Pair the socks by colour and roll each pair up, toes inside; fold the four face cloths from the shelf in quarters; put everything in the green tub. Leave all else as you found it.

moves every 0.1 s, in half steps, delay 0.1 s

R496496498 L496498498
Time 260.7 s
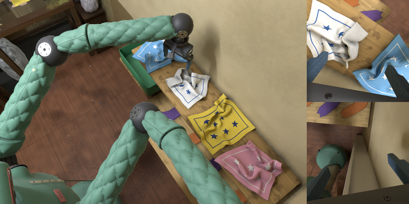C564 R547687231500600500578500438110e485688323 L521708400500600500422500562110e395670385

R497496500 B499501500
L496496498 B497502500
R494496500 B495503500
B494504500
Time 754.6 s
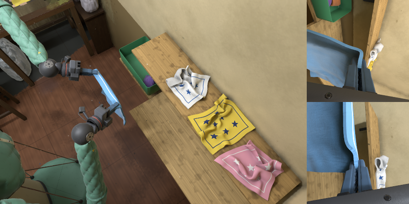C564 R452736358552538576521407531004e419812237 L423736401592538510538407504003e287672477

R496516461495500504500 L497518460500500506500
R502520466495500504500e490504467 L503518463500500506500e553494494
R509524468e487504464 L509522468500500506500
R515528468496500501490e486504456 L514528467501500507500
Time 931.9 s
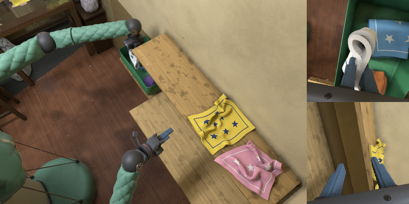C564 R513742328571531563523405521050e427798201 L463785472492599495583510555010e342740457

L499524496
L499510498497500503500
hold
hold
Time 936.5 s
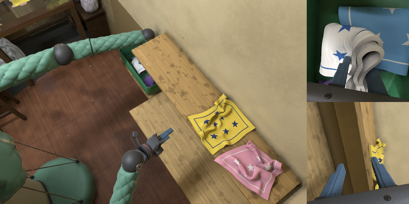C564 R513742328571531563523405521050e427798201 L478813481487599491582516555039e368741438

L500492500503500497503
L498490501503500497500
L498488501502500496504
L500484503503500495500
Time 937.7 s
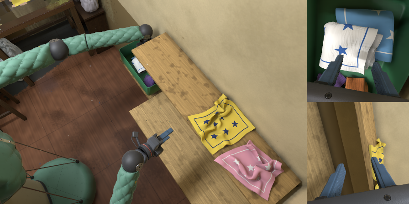C564 R513742328571531563523405521050e427798201 L480802483497600498583504555055e361739445

L484466500505500493500
L483464499503500492500
L483462499503500492500
L480462499503500492500
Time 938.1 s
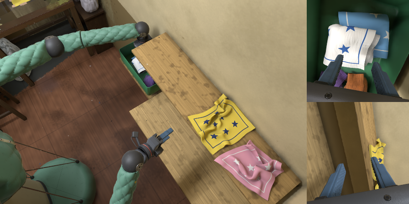C564 R513742328571531563523405521050e427798201 L478796483502600502583497555055e353739450

L479462500505500493500
L479464500505500493500
L480462499505500493500
L477462498503500492500
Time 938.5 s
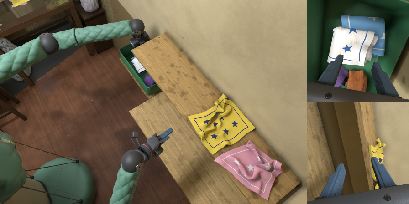C564 R513742328571531563523405521050e427798201 L474788483507600505583491555055e346739455

L476462500505500490500
L472460501506500489500
L470458499506500489500
L470460499505500490500e472492516
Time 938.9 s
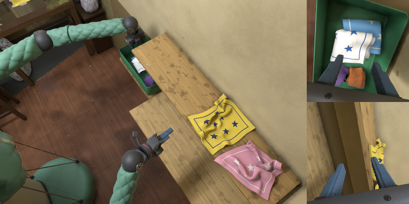C564 R513742328571531563523405521050e427798201 L469780483514598510582483554055e337739460

L473466499506500492500
L479474500505500493500
L485482497
L492488499
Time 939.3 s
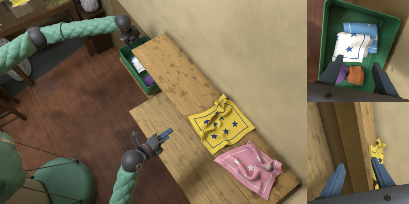C564 R513742328571531563523405521050e427798201 L464775483520597513581476554055e328737465

hold
hold
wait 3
L497496497
hold
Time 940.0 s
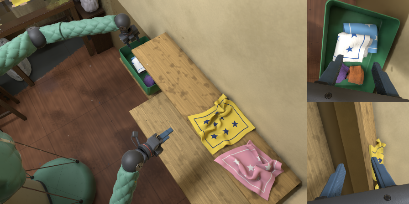C564 R513742328571531563523405521050e427798201 L464774483520597513581476554055e327737465

hold
hold
Re497510521
Re484528543
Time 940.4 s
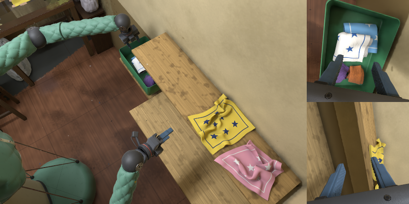C564 R513742328571531563523405521050e427799202 L464774482520597513581476554055e327737465

Re476542561
Re472544569
Re472542572
Re471538573
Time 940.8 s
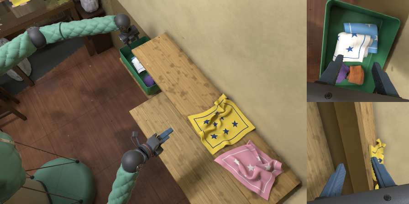C564 R513742328571531563523405521050e421807214 L464774482520597513581476554055e327737465

Re469536574
Re470534576
Re470530576
Re472526577
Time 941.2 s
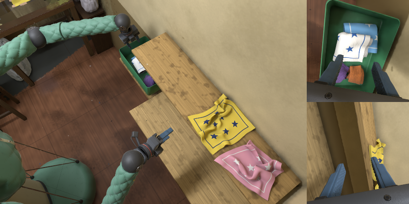C564 R513742328571531563523405521050e414814228 L464774482520597513581476554055e327737465

Re471524580
Re473520576
hold
hold
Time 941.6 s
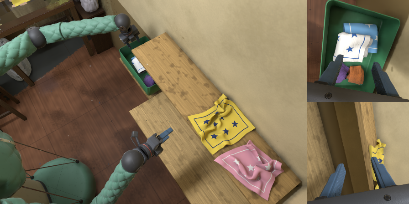C564 R513742328571531563523405521050e409818239 L464774483520597513581476554055e327737465

hold
R503498492 L493494492502500496500
R511498488e505496503 L487492488503500495500
R518496481500498500500e511494498 L477488480505500493500
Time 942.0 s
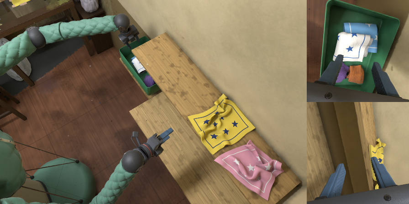C564 R513742327571531563523405521050e408818240 L463774482521597514581475554055e326737465

R524496476 L470484471506502489497
R534496468500498500500 L461482465509502487500
R541496462500498500500 L455478460510502484500
R547496457500496500500e527482474 L454476453511502482500
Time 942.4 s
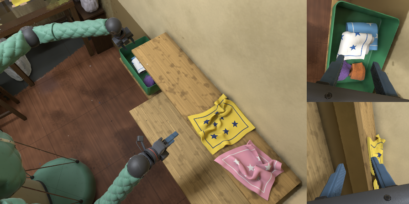C564 R521741321570531564523405521050e413816235 L455770475531593520578463551052e313740469

R550498454e524482476 L453476451513502481500
R552498453500496500500e527480474 L451474450513502478500
R553498451500496500500e529480472 L454472450513502478500
R553496454502496499500e530480474 L458472452511504480500
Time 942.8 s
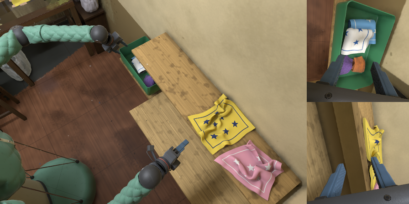C564 R530741313568531566522405522050e416813230 L446766466543586527573449546052e302741471

R551498456e527478476 L465472453513504481497
R547498457500498500500e526478481 L475474458511502482500
R544496459500496500500e525478483 L483474462510502484500
R537496466e524482488 L496476461508504485500
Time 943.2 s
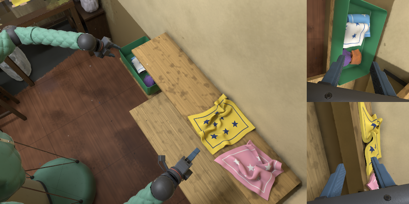C564 R542741303566531568521405522050e422808222 L440760456556575534565434539049e290742473

R529498472500498500500e519486491 L505478456508506485500
R520498480 L514476446510506484500
R512496487 L523474435510506484500
R506498492 L534472423508506485500
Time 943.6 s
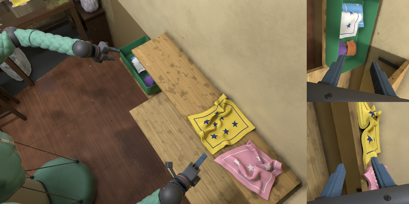C564 R547741299565531569521405522050e424806220 L442756447565567536559426532049e290744472

L540472415507508483500
L544472407507510483500
L547474404508508485500
L550474402508508485500e583524471
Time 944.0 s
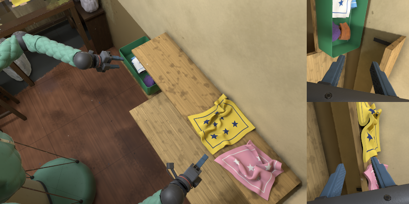C564 R548742299565531569521405522050e425806220 L451751429574558535552418525049e301749469

R497496500 L553476402507510486500e582522469
L552478405505510488500e582522466
L551484409504508489500e579524463
L549484416504508489500e578520462
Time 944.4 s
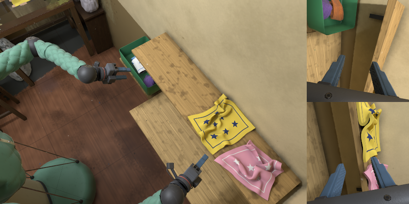C564 R548742298565531569521405522050e425806220 L462747408581549533545413518049e317753462

L547486423502508490500e570520461
L545488427503508492500e567516461
L546490431502506493500e565510462
L549492431502506493500
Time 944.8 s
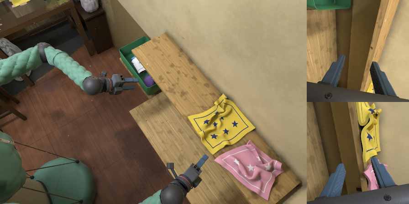C564 R548742298565531569521405522050e425806220 L473744392586543529541410514049e332757455

L552492431502508493500
L556492430500508494500
L557492432500508494500
L560492429500508494500
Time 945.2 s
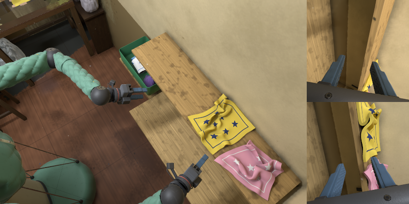C564 R548742298566531569521405522050e425806220 L485743377589539525537408511049e346759446

L559492433502508496500
L559492433502508496500
L559492436500508494500e559494452
L557492438500508494500
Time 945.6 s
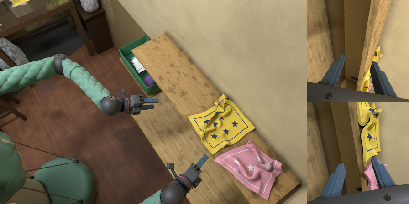C564 R548742298565531569521405522050e425806220 L499743363591536520535407508049e359759436

L555492442500506494500
L549494447502506496500
L549494450500506497500
L543494458500506497500
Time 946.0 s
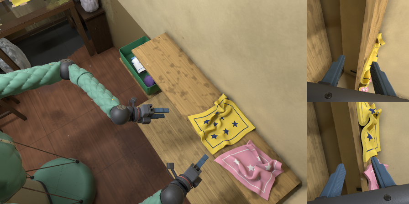C564 R548742298565531569521405522050e425806220 L512742349593533516532406506049e372757424

L537494463500504497500
L531494468500504497500
L525494473500504497500
L514496483
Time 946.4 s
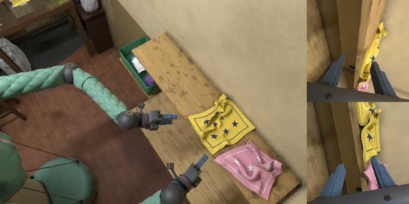C564 R548742298565531569521405522050e425806220 L520742342594531513531405504049e378756417

L508496491
L502496496
L499496498
hold
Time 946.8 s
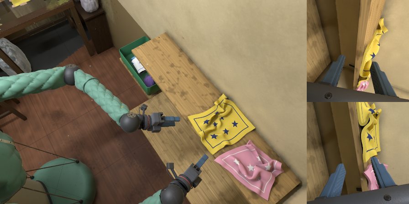C564 R548742298565531569521405522050e425806220 L521742341594531513531405504049e379756416

hold
hold
hold
L496496501
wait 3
R502496506 L507498502
R509498513500498500500 L520500504e514490488
R517500523 L535500507500498500500e521484482
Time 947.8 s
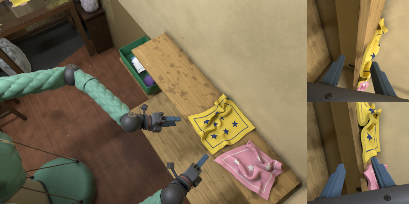C564 R549742299565531569521405522050e425806220 L523742341594531513531405504049e379756416

R524502527 L545502509
R526502530 L549502508500496500500
R525504529500498500500e520488530 L548502509
R519502526e518490530 L539502506
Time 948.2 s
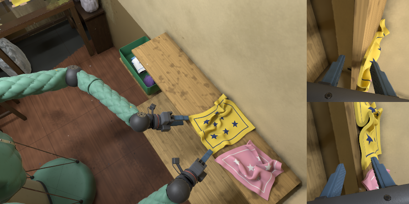C564 R555743306564531570521405523050e429803225 L534743343594531515531405505049e385752410

R514504519 L529506506500498500500
R508506512 L515506503
R502506506 L504506502
R498506504 L498508501
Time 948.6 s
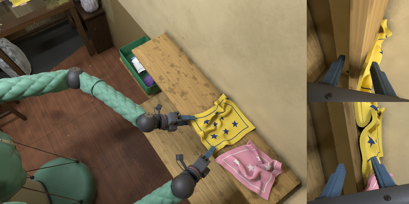C564 R558745308564531570521405523050e430803227 L539745344594531516531405505049e386752408

R497508503 L498510501
R498508501 L498508501
R498504501 L498506501
R498502501
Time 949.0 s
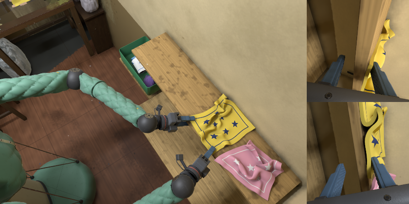C564 R558747309564531570521405523050e430803227 L539747344594531516531405505050e386753407

R498500501500500500496 L498502501500500500497
R497500500 L496500501
R494500500498500501495 L489500499
R492500497 L482500497498500501495
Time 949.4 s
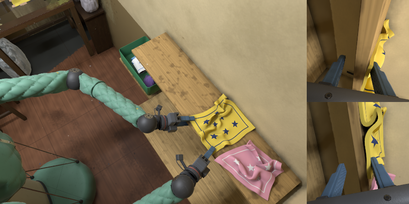C564 R558747309564530570520405522044e429803227 L539747344594530516530405505048e386753407

R489500496498500501495 L476498497500500500491
R488498495 L472498495
R488500495498500501495 L475500495500500503495
R490498495 L479498494
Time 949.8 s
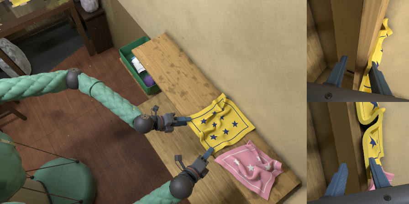C564 R556746308564530570520404522037e429804226 L534746343594530516529404505037e384755409

R492498497497500503493e505498506 L483500496500500503493
R493496498 L489498496
R494498500498500501493 L493498498500500503493
R496496501 L496496498
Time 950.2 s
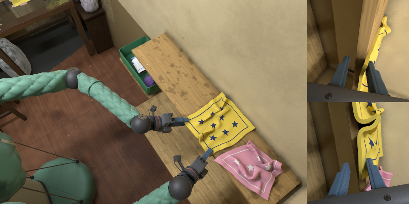C564 R556745307565530570520405522027e429804226 L533745342594529516529404505027e384755410

R496498501498500501493 L496498498500500503493
R496494501 L496496498
R496498501497498503497 L496496498500500503495
R496496501 L495494497
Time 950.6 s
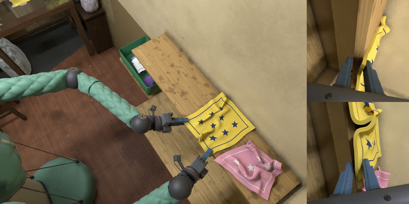C564 R556744307565530570520404522018e429804227 L533744342594530516529405505022e384755410

R494496500498500501496 L495492497500500503492
R493494498 L493490495
R493496498498500501496 L492490494500502500490
R492494499 L490488495
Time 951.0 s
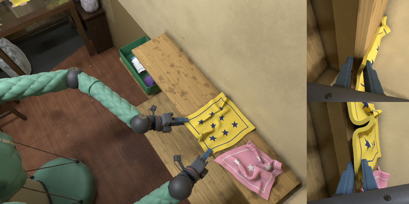C564 R555743307564530570520405522012e430803226 L533744342594531516530405506021e384754410

R492496499498500501497 L490486495501500502500
R493494498 L489484494
R493494498 L491482492
hold
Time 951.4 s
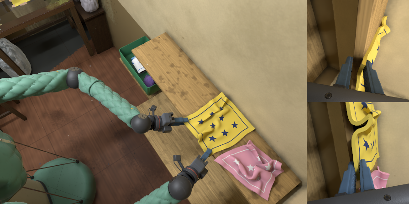C564 R555742307564531570521405522009e430803226 L533744342594531516530405506021e384754410

R494494500 L489480494
R494494500
hold
hold
hold
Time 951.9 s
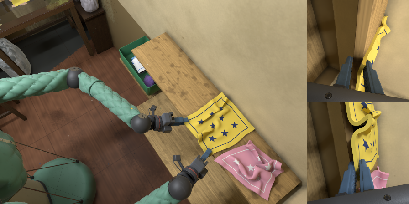C564 R555742307564531570521405523008e430803225 L533744342594531516531405506022e384754410

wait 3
R494494500
hold
hold
R496496498
hold
R496496498500500500495
hold
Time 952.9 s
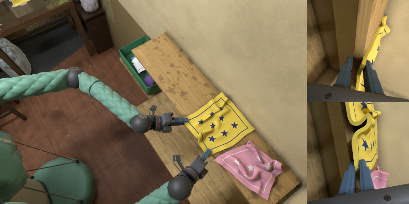C564 R555742307564531570521405523008e430803225 L533744342594531516531405506022e384754410

hold
R496500501
hold
hold
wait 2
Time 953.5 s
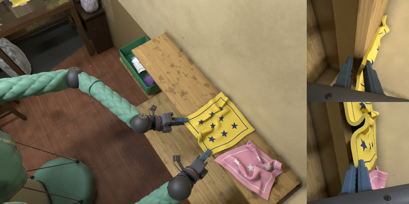C564 R555741307564530570521405522003e430803225 L533744342594531516531405506021e384754410

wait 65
L490490495502500499510
L489500496502500499505
L490502498
L498504504
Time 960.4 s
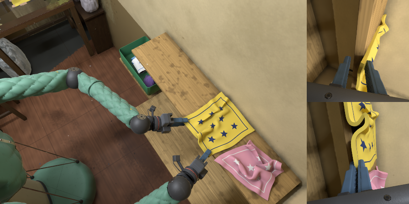C564 R554741306564530570521405522003e430803225 L531744341594530516530405506027e383755410

hold
L503500503
hold
L497498500
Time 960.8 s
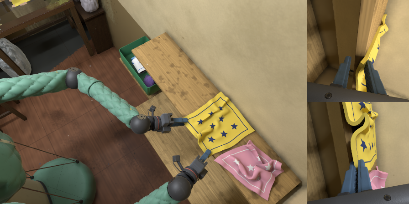C564 R554741306564530570521405522003e430803225 L532744342594530516530405505027e383755410

hold
L494498500
L493498498
L493498498500500500496
L496496498
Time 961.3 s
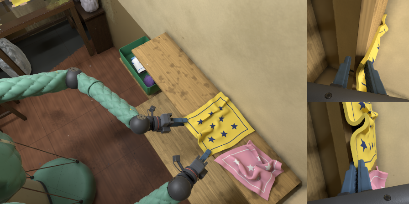C564 R554741307564530571521405522003e430803225 L531744342594530516530405505027e383755410

L496494498500500500492
L496492498
L497490500498500501489
L497488500
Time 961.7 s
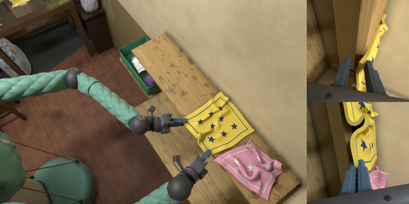C564 R554741307564530571521405522003e430803225 L531744341594530516530405505027e383755410

L497490500500500500486
L496492501
L498492501500500500496
L498490501
